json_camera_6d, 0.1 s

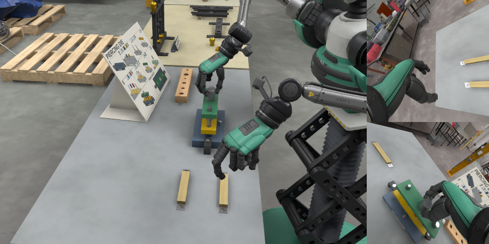R 96 -109 1397, 0 86 51, -95 15 -26, 28, tips 15 23 125, 24 66 126, 7 66 126, -10 40 66, -21 39 60. L 125 109 930, 0 86 51, 94 -17 29, 67, tips 15 -6 124, 24 -88 126, 7 -87 126, -10 -41 66, -21 -39 60. Base. Camera 782, 0 -86 -51
{"right": {"position": [0.096, -0.109, 1.397], "rotation": [0.301, 0.488, -0.819, -0.954, 0.151, -0.260], "gripper": 0.028, "thumb": [0.015, 0.023, 0.125], "index": [0.024, 0.066, 0.126], "middle": [0.007, 0.066, 0.126], "ring": [-0.010, 0.040, 0.066], "little": [-0.021, 0.039, 0.060]}, "left": {"position": [0.125, 0.109, 0.930], "rotation": [-0.337, -0.479, 0.811, 0.941, -0.168, 0.292], "gripper": 0.067, "thumb": [0.015, -0.006, 0.124], "index": [0.024, -0.088, 0.126], "middle": [0.007, -0.087, 0.126], "ring": [-0.010, -0.041, 0.066], "little": [-0.021, -0.039, 0.060]}, "base": [0.000, 0.000, 0.000]}

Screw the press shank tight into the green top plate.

{"right": {"position": [0.095, -0.109, 1.398], "rotation": [0.049, 0.510, -0.859, -0.999, 0.023, -0.044], "gripper": 0.011, "thumb": [0.016, 0.038, 0.121], "index": [0.023, 0.061, 0.124], "middle": [0.006, 0.061, 0.124], "ring": [-0.010, 0.040, 0.064], "little": [-0.021, 0.040, 0.059]}, "left": {"position": [0.125, 0.110, 0.930], "rotation": [-0.337, -0.479, 0.810, 0.941, -0.168, 0.292], "gripper": 0.067, "thumb": [0.015, -0.005, 0.124], "index": [0.024, -0.087, 0.126], "middle": [0.007, -0.088, 0.125], "ring": [-0.010, -0.041, 0.066], "little": [-0.021, -0.039, 0.059]}, "base": [0.000, 0.000, 0.000]}
